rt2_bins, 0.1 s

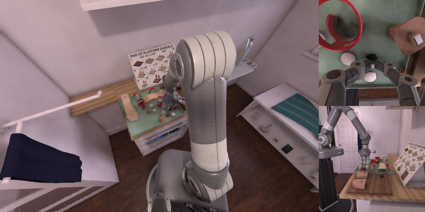R 506 161 41, 4 -6 -100, 57 -82 7, 3, tips 0 -13 175, 30 119 162, 0 13 178, -30 118 163. Camera 11 168 757, 56 9 -82, 15 -99 0

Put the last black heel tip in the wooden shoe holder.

0 128 128 133 128 128 128 255 128 128 128 128 127 129 128 128 128 128 127 129
